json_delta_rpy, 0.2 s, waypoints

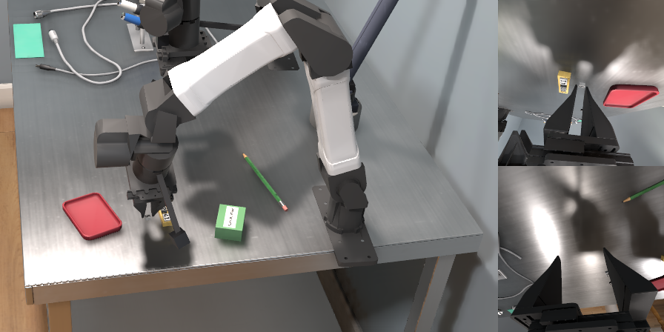R 269 2 102, -3 0 -100, -5 100 0, 75. L 396 270 18, 8 -50 -86, 99 15 0, 15. Camera 492 1324 939, -19 -77 -61, -98 17 9

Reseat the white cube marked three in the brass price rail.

{"right": {"position": {"x": -0.1, "y": 0.1, "z": 0.0}}, "left": {"position": {"x": -2.3, "y": -0.5, "z": 11.4}, "rotation": {"roll": 0.3, "pitch": -1.5, "yaw": 0.1}}}
